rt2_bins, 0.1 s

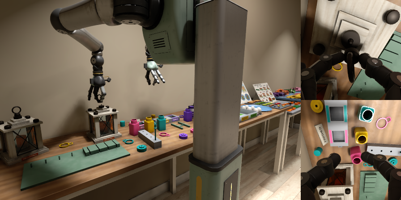R 478 -203 330, -1 0 -100, -100 7 1, 29, tips 0 -24 145, 23 102 129, 0 23 146, -23 101 131. L 589 134 245, 3 1 -100, -99 -17 -3, 19, tips 0 20 145, 23 -77 145, 0 -17 146, -23 -78 145. Base. Camera -397 569 426, 74 -64 -18, -66 -75 -2

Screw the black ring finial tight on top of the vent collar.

0 128 128 128 128 128 128 195 128 128 128 128 128 128 128 128 128 128 128 128 128 128 128 127 128 128 245 128 128 128 128 128 128 128 128 128 128 128 128 128 128 128
